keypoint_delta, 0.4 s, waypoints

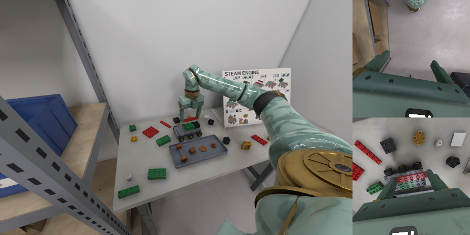R 71 355 490, 1 100 -1, 94 -1 35, 79. L -401 277 -334, 1 100 0, 20 0 -98, 110. Base. Head -42 36. Camera 429, 0 59 81, 100 0 0

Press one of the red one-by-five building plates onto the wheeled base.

R500504499510500505491500497 L500500500 B500500500 E500500
